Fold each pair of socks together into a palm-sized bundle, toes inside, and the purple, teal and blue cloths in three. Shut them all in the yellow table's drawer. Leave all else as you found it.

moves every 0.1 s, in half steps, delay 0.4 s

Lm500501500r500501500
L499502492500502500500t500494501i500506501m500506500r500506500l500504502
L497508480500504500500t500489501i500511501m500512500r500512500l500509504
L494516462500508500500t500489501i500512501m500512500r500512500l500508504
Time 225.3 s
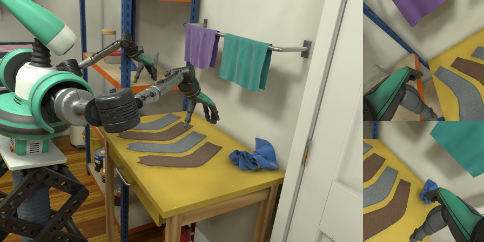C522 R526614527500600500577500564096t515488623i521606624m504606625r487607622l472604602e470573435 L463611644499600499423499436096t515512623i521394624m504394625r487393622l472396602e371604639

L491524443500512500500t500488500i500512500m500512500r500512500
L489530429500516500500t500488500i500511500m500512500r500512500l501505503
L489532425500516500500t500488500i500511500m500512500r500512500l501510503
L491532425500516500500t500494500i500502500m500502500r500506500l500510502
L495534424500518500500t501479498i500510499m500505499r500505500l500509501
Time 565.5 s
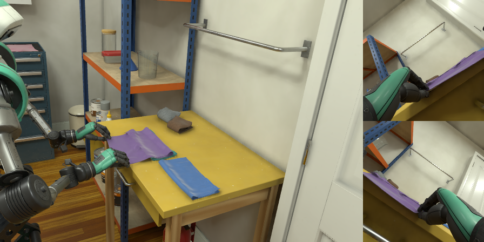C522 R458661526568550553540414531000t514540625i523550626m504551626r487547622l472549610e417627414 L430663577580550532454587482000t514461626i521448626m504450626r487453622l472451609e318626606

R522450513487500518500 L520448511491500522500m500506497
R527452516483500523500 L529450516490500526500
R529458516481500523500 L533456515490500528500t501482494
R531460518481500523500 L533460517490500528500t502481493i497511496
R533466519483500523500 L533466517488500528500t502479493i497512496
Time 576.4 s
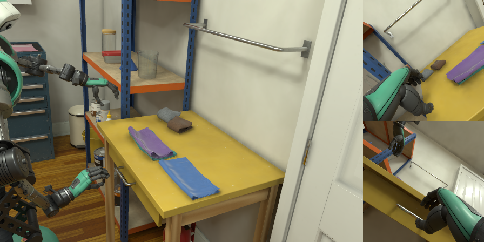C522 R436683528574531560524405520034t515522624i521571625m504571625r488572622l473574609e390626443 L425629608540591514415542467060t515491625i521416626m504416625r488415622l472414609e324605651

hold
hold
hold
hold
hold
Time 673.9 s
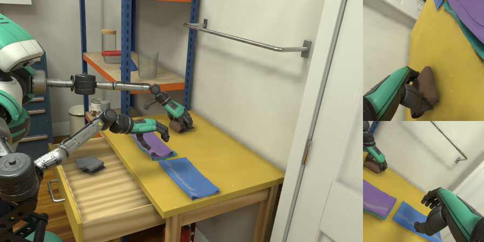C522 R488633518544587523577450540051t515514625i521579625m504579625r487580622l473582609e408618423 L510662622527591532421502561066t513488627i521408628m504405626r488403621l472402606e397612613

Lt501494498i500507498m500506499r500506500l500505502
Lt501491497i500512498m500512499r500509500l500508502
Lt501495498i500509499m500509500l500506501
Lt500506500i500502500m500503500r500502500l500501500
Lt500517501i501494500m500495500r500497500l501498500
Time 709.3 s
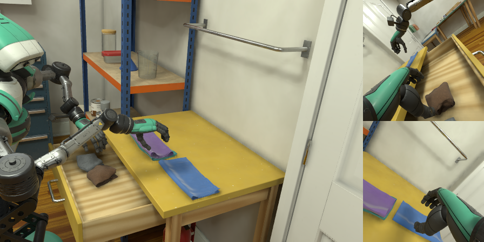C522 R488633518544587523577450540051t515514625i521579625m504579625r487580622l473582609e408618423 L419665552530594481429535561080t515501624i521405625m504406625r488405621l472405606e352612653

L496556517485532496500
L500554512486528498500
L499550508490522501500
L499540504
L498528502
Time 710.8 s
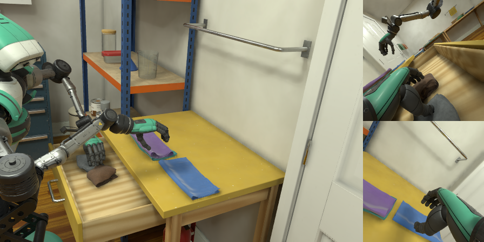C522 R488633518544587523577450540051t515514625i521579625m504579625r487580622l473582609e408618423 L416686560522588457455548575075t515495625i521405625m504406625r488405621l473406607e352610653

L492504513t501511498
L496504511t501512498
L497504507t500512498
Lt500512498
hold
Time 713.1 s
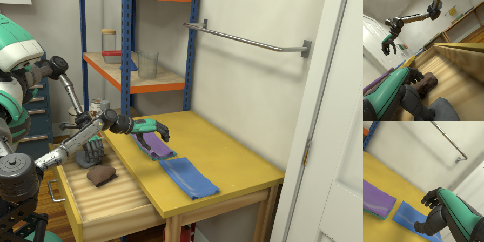C522 R488633518544587523577450540051t515514625i521579625m504579625r487580622l473582609e408618423 L414684565522588457454548575083t515503623i521405625m504406625r488405621l473406607e348606654

L511458476522502515500t500498501e545424475
L509470482518500511500e533442477
L508474485513498508500e527452478
L506478487511498508500e525452476
L508478489511500506500e521462479
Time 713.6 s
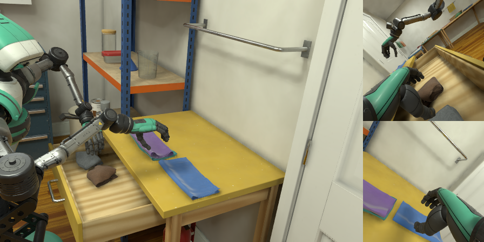C522 R488632518544587523577450540051t515514625i521579625m504579625r487580622l473582609e408618423 L415673562517592464452539579081t515501624i521405625m504406625r488405621l473406607e350595653

L503492493e509488493
Le500508502
Le493516509
L500498502e490518512
Le492528511
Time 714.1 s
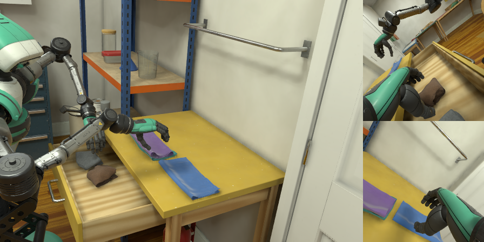C522 R488633518544587523577450540051t515514625i521579625m504579625r487580622l473582609e408618423 L417668559511596475450527582080t515501624i521405625m504406625r488405621l473406607e357581647

Le485534519
Le485540519
Re500504500 Le484550517
Le480552517
Le482552515
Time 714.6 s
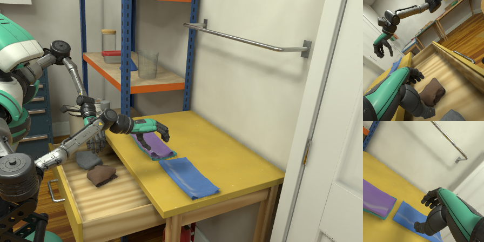C522 R488632518544587523577450540051t515514625i521579625m504579625r487580622l473582609e408618423 L417667559510596476450526583080t515501624i521405625m504406625r488405621l473406607e356585649

Le483552511
Le485550508
Le485546506
Le486546504
Le486544502
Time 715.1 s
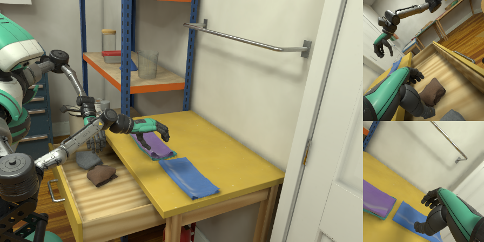C522 R488633518544587523577450540051t515514625i521579625m504579625r487580622l473582609e408618423 L417667559510596476450526582080t515501624i521405625m504406625r488405621l473406607e352597653

Le488542500
Le488542500
Le488540498
Le489542496
Le489540496
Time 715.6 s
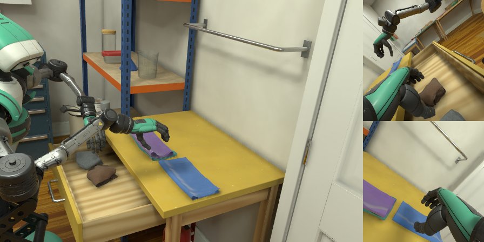C522 R488632518544587523577450540051t515514625i521579625m504579625r487580622l473582609e408618423 L417667559510596476450526582080t515501624i521405625m504406625r488405621l473406607e348609654

Le489542494
Le489542492
Le488544490
Le490548487
Le490548485
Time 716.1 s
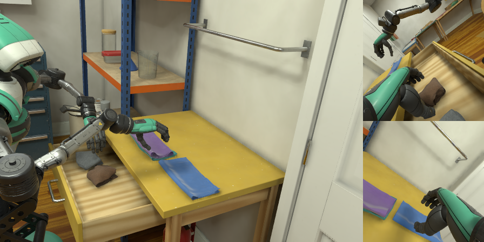C522 R488633518544587523577450540051t515514625i521579625m504579625r487580622l473582609e408618423 L417667559510596476450526582080t515501624i521405625m504406625r488405621l473406607e345620654

L500498500502498500500t500497500i500503500m500503500r500502500e491548483
L503488495506496501500t500494501i500504501m500502500e508532485
L507474481510496502500t500498500i500502500m500502500e527554468
L511466478512492502500e528614421
L510470486511488504500e526642389
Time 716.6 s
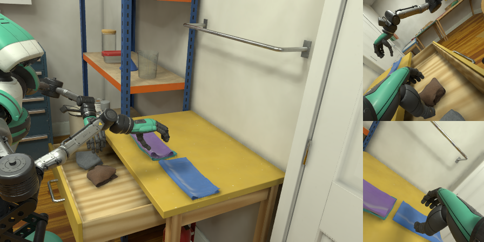C522 R488633518544587523577450540051t515514625i521579625m504579625r487580622l473582609e408618423 L417667559510596476450526582080t515501624i521405625m504406625r488405621l473406607e342632651

L513468494511484506500t500499500i500501500r500503500l500502501e533624372
L518462487513480506500t500492501i500505501m500502500e556600348
L521454481515478506500t500499500i500502500m500501500e568574334
L514466484511484506500t501492500i500505500m500502500e554538377
L507482491t500502500i500499500e528510443
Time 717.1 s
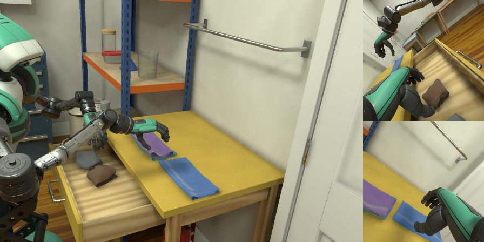C522 R488633518544587523577450540051t515514625i521579625m504579625r487580622l473582609e408618423 L419662556509598483444519581075t515498624i521408625m504408625r488407621l473406607e346654636

hold
Lt500504500m500501500
hold
R500492498 L498492498e501492504
R498474498e495498505 L498476498500500498500e497474507
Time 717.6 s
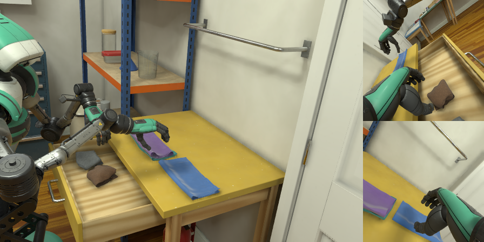C522 R488633518544587523577450540051t515514625i521579625m504579625r487580622l473582609e408618423 L422654554505600493433509573067t515493625i521412626m504410625r488410621l473408608e358670605

R496456501500500498500e491494509 L498458498e493454509
R496446501e492488513 L498446498e493440509
R498442500e492482513 L498444500e495438509
R500450500e492480513 L500450500e493442507
R502458500e492478511 L500456500e491446505
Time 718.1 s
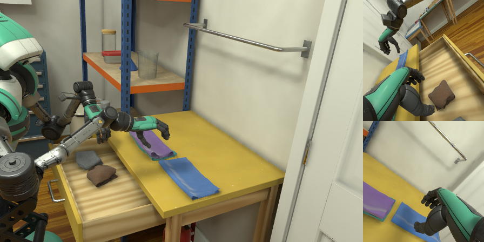C522 R488629518544587523577450540051t515514625i521579625m504579625r487580622l473582609e408618423 L422650554506600493433509574070t515496625i521411626m504411625r488410621l473408608e359668606

R500462500e492478511 L500460500e489448506
R500462500e492478511 L500462500e489450506
R500462502e492482515 L500462500e489450506
R502470500e490488516 L500470500e485452508
Re488498516 L502484500e483462509
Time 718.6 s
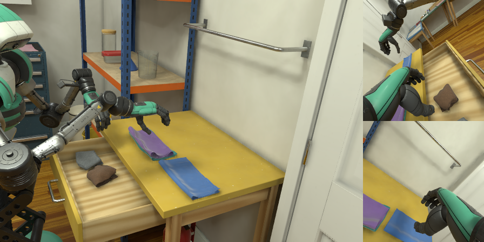C522 R488615518545586523576450540051t515514625i521579625m504579625r487580622l473582609e406613427 L422637554506600493433509574070t515496625i521411626m504411625r488410621l473408608e357652608

R500500500500500502500 L500498502500500502500
R500504502
hold
L502496500
hold
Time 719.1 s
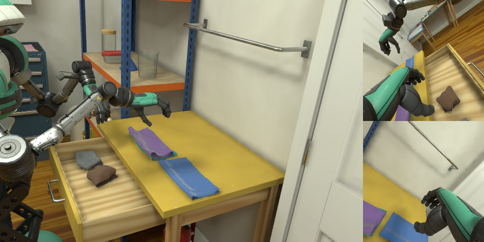C522 R488608518545586523576450541051t515514625i521579625m504579625r487580622l473582609e403609430 L422630553506600493433509574070t515496625i521411626m504411625r488410621l473408608e354640610

B500498501
B499492504
B498483508
B497474512
B497467515
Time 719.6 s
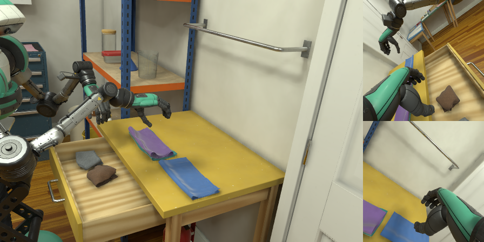C522 R488609518544587523577450540051t515514625i521579625m504579625r487580622l473582609e403609431 L422630554505600493433509574070t515496625i521411626m504411625r488410621l473408608e354640610

B496460518
B496455521
B496450523
B496447525
B495445526
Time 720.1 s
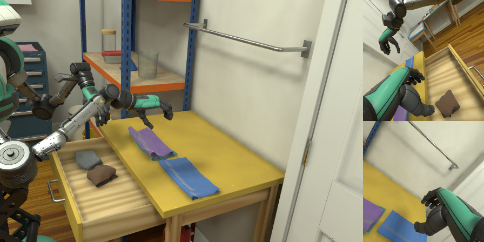C522 R490609514543587524575450543051t515514625i521579625m504579625r487580622l473582609e408609424 L423630547506600493431509571070t515496625i521411626m504411625r488410621l473408608e352640601

B495444526
B495445525
B496447525
B496450523
B496454521
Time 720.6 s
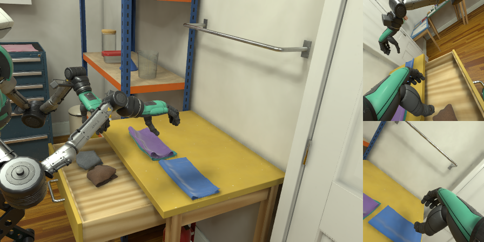C522 R497609500541587529571450550051t515514625i521579625m504579625r487580622l473582609e421609405 L427630527506600494424509565070t515496625i521411626m504411625r488410621l473408608e351640577

B496461518
B497468516
B497475512
B498483508
B499492504
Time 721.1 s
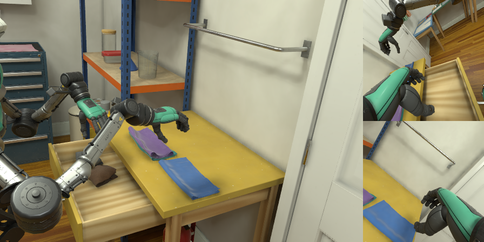C522 R503609489538587532567450555051t515514625i521579625m504579625r487580622l473582609e437609387 L432630511507600495419509559070t515496625i521411626m504411625r488410621l473408608e353640552

hold
hold
hold
hold
hold
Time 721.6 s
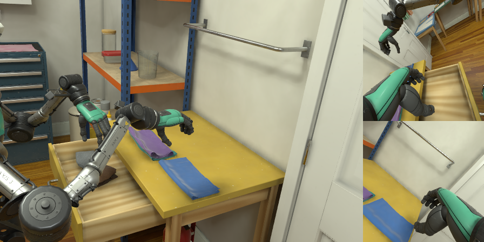C522 R507609484537587533565450558051t515514625i521579625m504579625r487580622l473582609e445609380 L434630503507600495417508555070t515496625i521411626m504411625r488410621l473408608e354640542

R504510497499500504500t500498500i500502500m500502500r500503500l500502500
R508520499495500507500
R514536500490498514500i500502500m500502500
R520550497487498518500
R524558496485498520500
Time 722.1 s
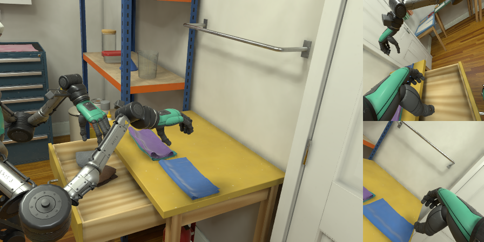C522 R506609485537587533565450558051t515514625i521579625m504579625r487580622l473582609e444609380 L434630504507600495417509555070t515496625i521411626m504411625r488410621l473408608e353640542

R526560496485500520500
R526562496485500522500
R524562496485500522500
R524562496483498523500
R524562496483500523500
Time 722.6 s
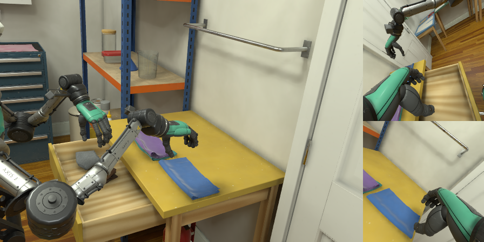C522 R511621484523594524570467563055t515512625i521581625m504582625r487582622l473584609e446610383 L434630504507600495417509555070t515496625i521411626m504411625r488410621l473408608e353640542

R524560496485500520500
R524556496487500518500
R518544497490500516500
R512528498494500511500
R506512497
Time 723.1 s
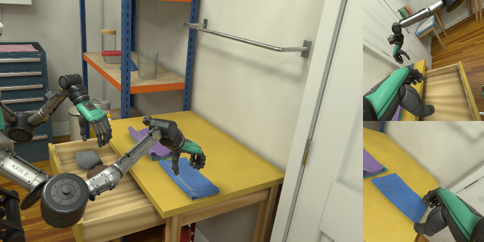C522 R516638482503599510574491566055t515512625i521582625m504582625r487582622l473584609e449610393 L434630504507600495417509555070t515496625i521411626m504411625r488410621l473408608e353640542

R502504498
hold
hold
hold
L502498498500502498500
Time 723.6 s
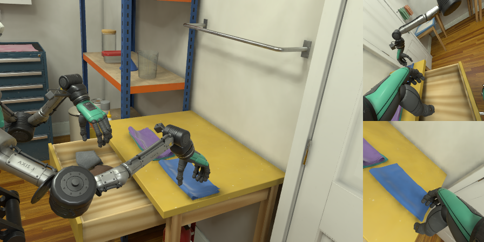C522 R520646482492600503574503567055t515512625i521582625m504582625r487582622l473584609e450610400 L434630504507600495417509555070t515496625i521411626m504411625r488410621l473408608e353640542

L503496491497506496500
L507494481493510495500e503498504
L512490472489516492500e501494508
L515486463486522486500e501492510
L515480455481526483500e503494510
L516474447477528479500e503492510
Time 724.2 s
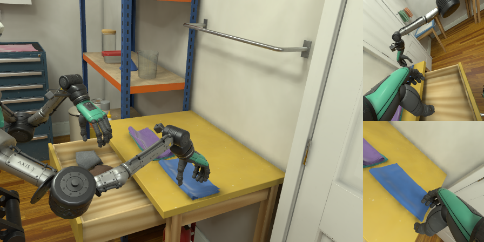C522 R520646482493600504575503567055t515512625i521582625m504582625r487582622l473584609e450610400 L434630502508599493419511557070t515496625i521411626m504411625r488410621l473408608e354640541

L520466442470528476500e504490512
L522458442466528475500e504488514
L522450444460524474500e506488513
L525438452453520473500e504488516
L531430463449512471500e505486517
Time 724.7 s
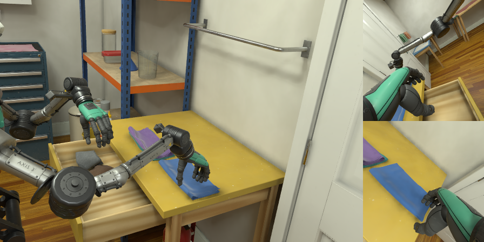C522 R520646482493600504575503567055t515512625i521582625m504582625r487582622l473584609e450611400 L439624490519595474436532570070t515496625i521411626m504411625r488410621l473408608e355638544

L541426480445502474500e505484517
L553426500442490478500e505484517
L566430524443478482500e503484518
L580442549444466488500e505482517
L594458575447456496500e505480517
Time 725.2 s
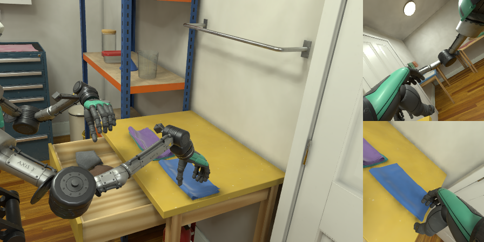C522 R520647482493600504575503567055t515512625i521582625m504582625r487582622l473584609e450611400 L447608477533571437460570559070t515496625i521410626m504411625r488410621l473408608e357634548

L599474594454448503500e507478519
L596478597465444507500e513474518
L584478586477444510500e519468519
L572482578488446514500e523462519
L564502573495450523500e523460519
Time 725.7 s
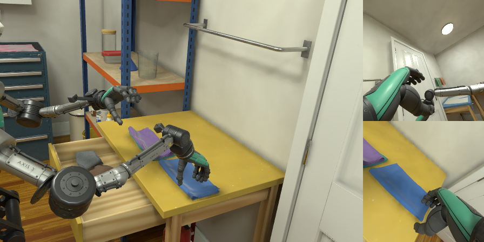C522 R520646482493600504575503567055t515512625i521582625m504582625r487582622l473584609e450610400 L468592487558531425460591507070t515496625i521410626m504411625r488410621l473408608e358629553

L555524569501454532500e523460517
L544544564508458541500e520460515
L529560556513464549500e518460513
L513568549516472554500e516460514
L498574541519478556500e514462514
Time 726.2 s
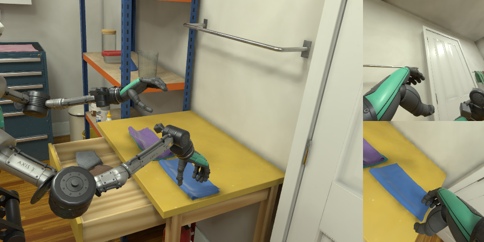C522 R520646482493600504575503567055t515512625i521582625m504582625r487582622l473584609e450610400 L489590510583532454453584474070t515496625i521410626m504411625r488410621l473408608e363620558

L487574532519486558500e514464512
L475570524519492556500e512466510
L466562517518498554500e509466509
L460554514518502550500
L457544511515504544500
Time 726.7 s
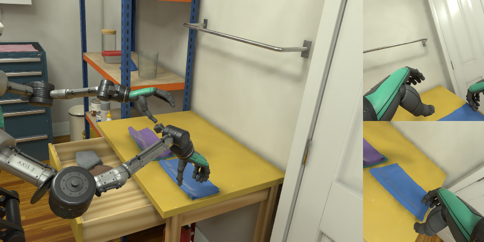C522 R520647482493600504575503567055t515512625i521582625m504582625r487582622l473584609e450610400 L493609525567572482427561468070t515496625i521410626m504411625r488410621l473408608e367610561

L459536508512506539500
L462528506509506533500
L468520505506506527500
L476514502505506519500
L486506500504504512500
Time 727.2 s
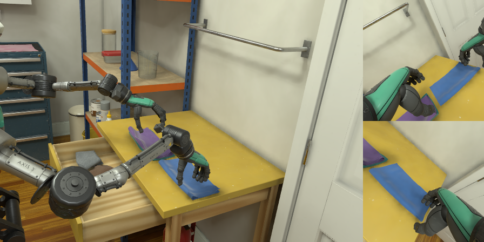C522 R520646482493600504575503567055t515512625i521582625m504582625r487582622l473584609e450610400 L482624529530595495407528475070t515496625i521410626m504411625r488410621l473408608e370603564

L494502499501502506500
hold
hold
L510502499500498500500m500501500r500502500l500503501
L522510497498496502500t500496500i500504500m500505500r500506500l500507501
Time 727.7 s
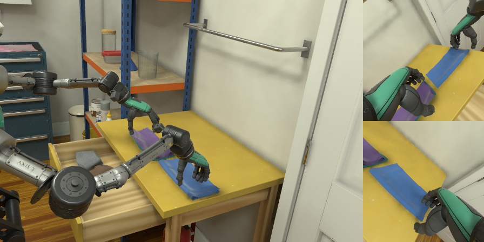C522 R520646482493600504575503567055t515512625i521582625m504582625r487582622l473584609e450610400 L475629530511599499403511480070t515496625i521410626m504411625r488410621l473408608e370600564

L538520494497492505500
R500500502 L549530493495492507500m500505500r500505500
L553536490495492507500t500497500i500504500m500504500r500503500
R498500502 L551540492497492507500t500496500i500504500
L544544493497492507500
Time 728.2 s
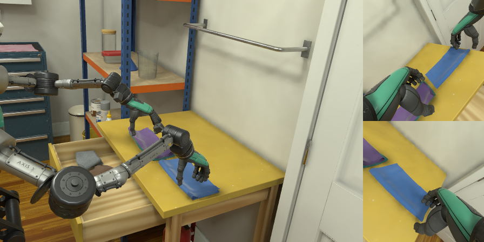C522 R520646482493600504575503567055t515512625i521582625m504582625r487582622l473584609e450610400 L478630530510600498403509478066t515494625i521412626m504413625r488414621l473413609e372600563

L538546494497494507500i500501500m500501500
R500500500 L530548496497496507500t500492500i500504500m500503500
R500504502498500500500 L526548496497496507500t500498500i500501500m500501500
R503520504498500502500 L518552497497498507500t500501500m500499500
R505536503496500503500 L514550498499500506500t500503500e516504471
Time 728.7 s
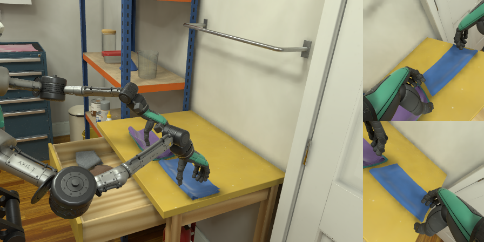C522 R520647482493600504575503567055t515512625i521582625m504582625r487582622l473584609e450611401 L490641527503600494404501471056t515489625i521418626m504418625r488417621l473415609e383601552

R504540501496500503500 L508542501499500504500e511502480
R504530501498500502500 L506526501
R502516502498500502500 L500514500500500500500
hold
hold
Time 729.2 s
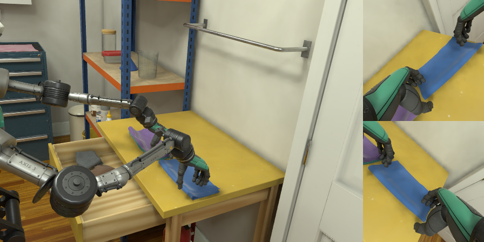C522 R520652482491600501574506567055t515512625i521582625m504582625r487582622l473584609e450611402 L495654527496600492405494470054t515488625i521419626m504418625r488417621l473415609e390602542

hold
R500508498 L500506500
R500514498 L500514500
R498516500 L500516500
R498512502 L500512500
R498510500 L500510500
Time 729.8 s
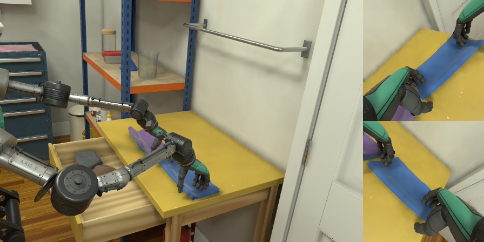C522 R521655483490599501574507567055t515512625i521582625m504582625r487582622l473584609e450612405 L495657527496600492405493470054t515488625i521419626m504418625r488417621l473415609e390603541

R500506500
L500502500
hold
hold
L500500500
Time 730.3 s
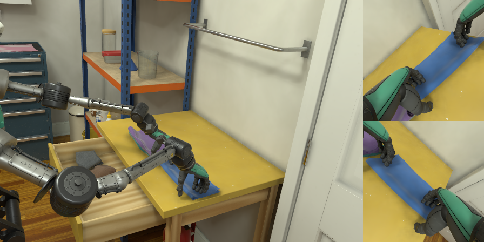C522 R521658483490599501574507566055t515512625i521582625m504581625r487582622l473584609e450613405 L496660527496600492405493470054t515488625i521419626m504418625r488417621l473415609e390604540

Rm499501501
Rm499502501 L498502500
hold
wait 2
R500504498
R498504498 L498502500m500501500
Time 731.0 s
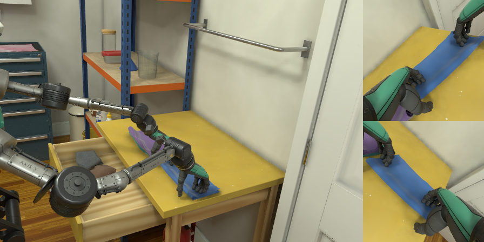C522 R521658483490600501574507567055t515512625i521582625m504581625r487582622l473584609e450613405 L495661527496600492405493469054t515488625i521419626m504418625r488417621l473415609e390604540

R495504497m500502500 L496502499
R493504495 L493502495
R491504493 L491500493m499501500
R489504492 L489500494
R487504492 L489500496
R489504494m501499501 L489500496
Rm501498501
